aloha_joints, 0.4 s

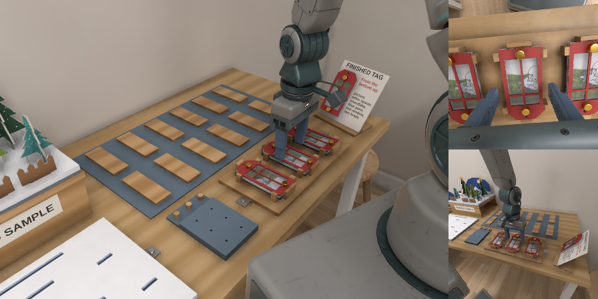R joints 14 35 4 129 -8 17 -22, 435 -67 47, 0 0 -100, -34 94 0, 68. Torso joints 560. Base. Camera -57 378 496, 71 -40 -58, -49 -87 1
[0.240, 0.612, 0.072, 2.250, -0.142, 0.288, -0.391, 0.62, 0.560, 0.000, 0.000, 0.000]

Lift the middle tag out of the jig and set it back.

[0.227, 0.669, 0.056, 2.249, -0.151, 0.224, -0.384, 0.62, 0.560, 0.000, 0.000, 0.000]
